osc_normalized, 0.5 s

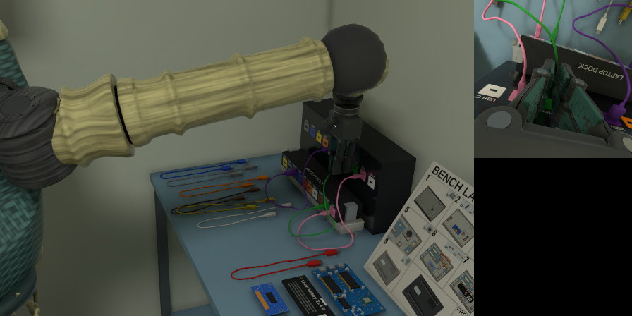R 836 -441 155, -1 0 -100, 61 79 0, 9. Base. Camera -471 -927 862, 76 47 -45, 53 -85 2

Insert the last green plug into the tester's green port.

[0.110, -0.076, -0.001, 0.000, 0.000, 0.000, 1.00, 0.000, 0.000, 0.000]
